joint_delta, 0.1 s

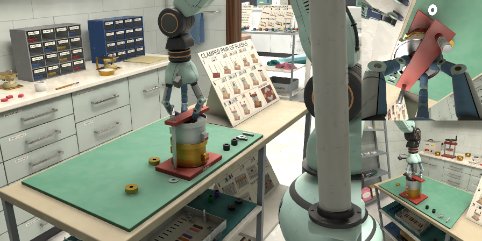R joints -4 7 120 -6 47 8, 378 13 167, -1 -7 -100, 100 2 -1, 36, tips 0 -32 146, 15 15 144, -18 16 144. Torso joints 290. Base. Camera -246 839 499, 58 -75 -32, -80 -60 -4

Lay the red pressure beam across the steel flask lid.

R500500500500500500506t500498501i512503502m490502502
